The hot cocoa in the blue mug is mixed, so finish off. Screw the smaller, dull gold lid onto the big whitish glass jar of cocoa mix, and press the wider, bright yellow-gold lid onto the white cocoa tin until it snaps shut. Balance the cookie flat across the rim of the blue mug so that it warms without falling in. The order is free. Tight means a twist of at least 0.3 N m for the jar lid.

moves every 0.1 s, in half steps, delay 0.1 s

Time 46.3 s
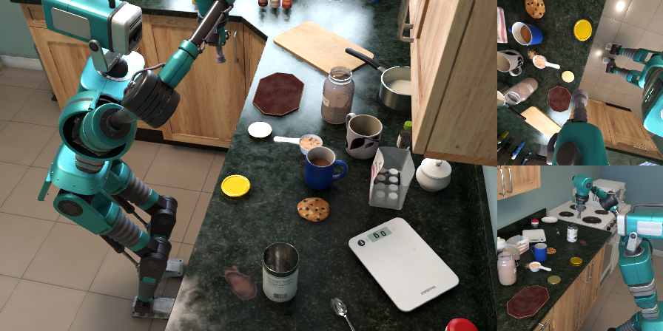C546 R477666499508600495404507472040e444654446

hold
R501508496500498498500
R502522492501496494500
R501538486503492488500
R502552482502488482500
R503562478502484476500
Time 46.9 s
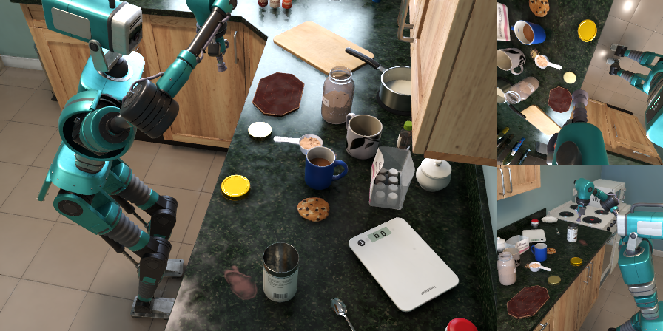C546 R477674496517598498407516466040e443658439

R504570474500482473500
R505576472498478475500
R505582470496476476500
R505586470492474484500
R506590468488472491500e482546458
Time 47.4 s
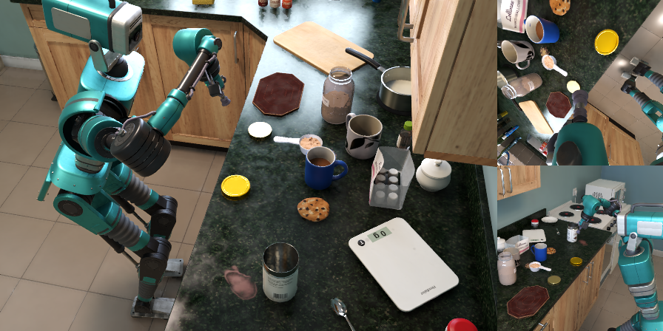C546 R479696489539592501423534446040e438671424

R506592467487472501500e485544468
R506590467487474511500e492544473
R506584468487476517500e498538483
R505578470490476522500
R505572472493478527500
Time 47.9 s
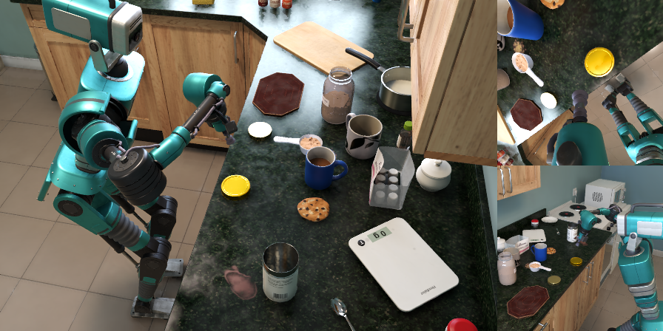C546 R480721480529596500436519425040e436683417

R504568474495482530500
R504562476497484528500
R505558479500486527500
R505550481501490521500
R501538486501494515500
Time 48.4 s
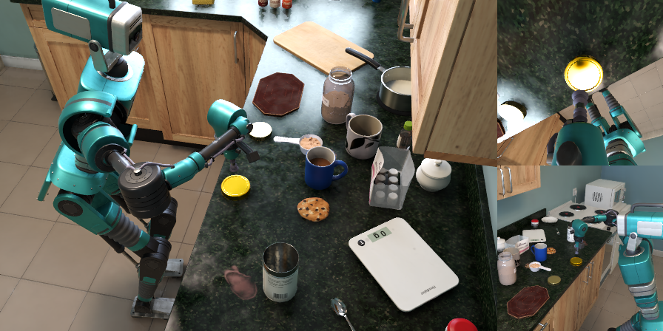C546 R482738473504600500446502416040e439691417

R500522492500496508500
hold
hold
R500502500500500500460
R500514498
R501526496
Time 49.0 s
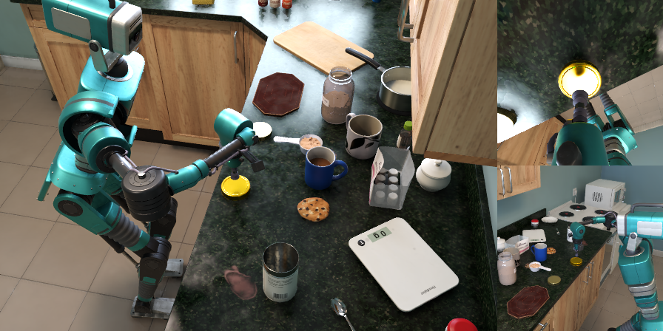C546 R482741472500600500447500415040e439693417

R501534494
R499538496e499508498
R499534498
R500522500
R500512500
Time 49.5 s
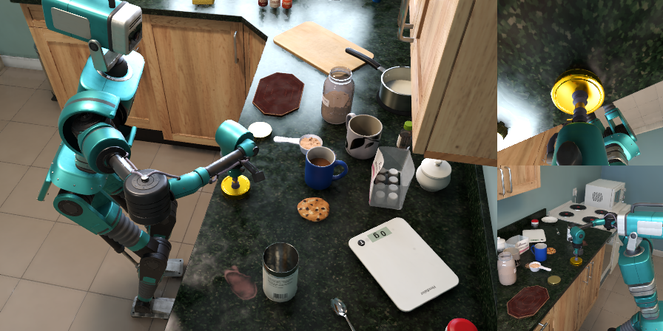C546 R482750471500600500447500415000e439695416

hold
R500512500500500500500
hold
R500508498
R501496496499500498500
R505482489500498494500
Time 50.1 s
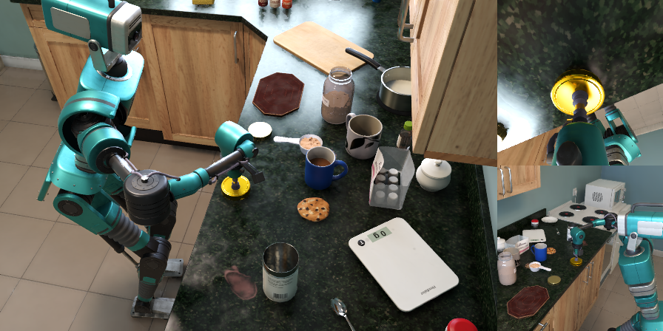C546 R482750471500600500447500415000e439695416

R509464473498494485500
R513454458495492478500
R517454449490492473500
R520454443489490470500
R522452437485488469500
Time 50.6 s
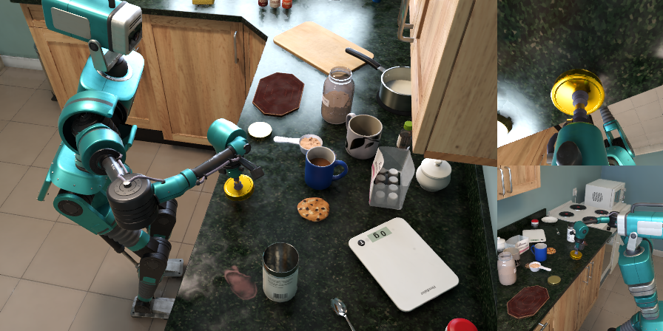C546 R486740461520598496453506412000e428693410

R523454432482488471500
R526452428481486477500
R528450422477484484500
R527454416479484493500
R529456415483486502500e486490499
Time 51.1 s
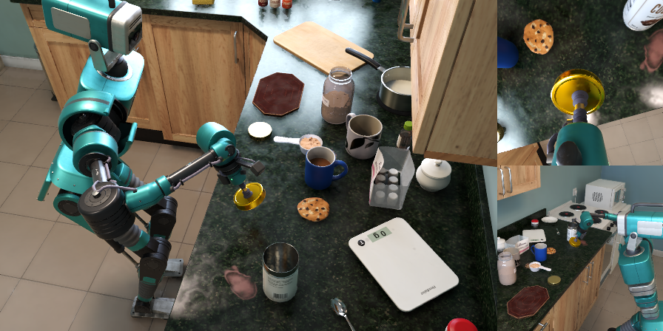C546 R493726441541590484467498406000e418694406

R529460415487484511500
R529462415493484519500
R529468415500484525500
R528476418503486530500
R528482420507486531500
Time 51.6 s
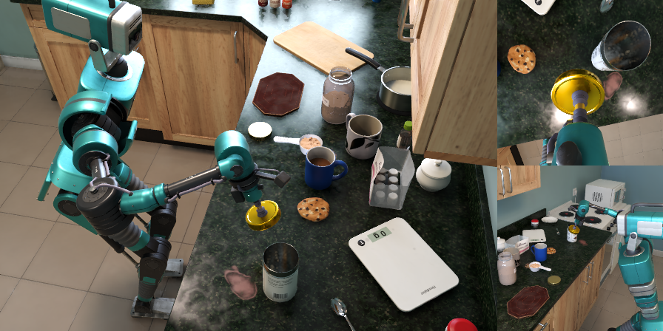C546 R501716417528595484483489402000e424689409

R527490426511488530500
R523498432512490526500
R521504439513492524500
R518510453510494517500
R512512468506496510500
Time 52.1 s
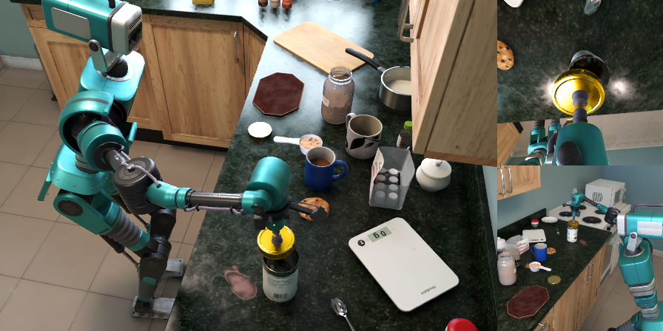C546 R508714398504600498495498400000e443686422

R506508483501498504500
R501502494
hold
hold
R502508500501500502500
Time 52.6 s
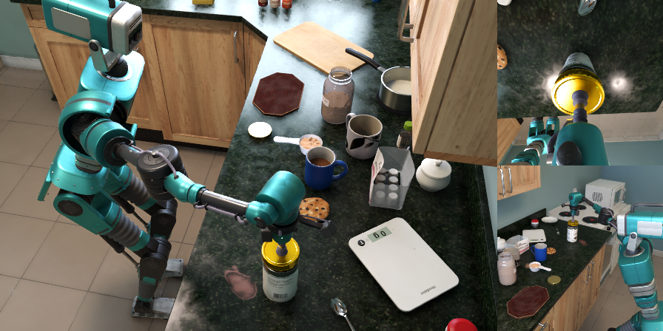C546 R509715395502600499496499400000e448686425

R502516500
R502522500
R500524498
R500526500
R500532500500500502500
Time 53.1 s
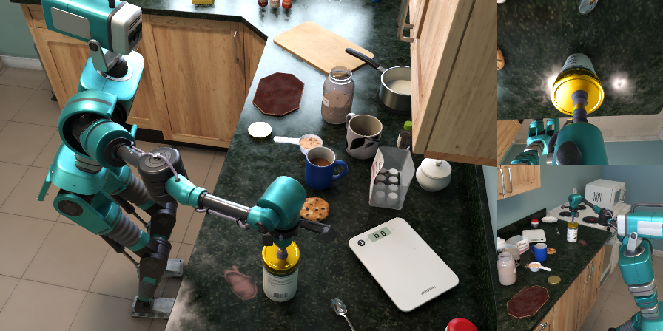C546 R509720395501600500496500400000e447689424

R501532496
R500534494
R500540492
R500540490
R500536490
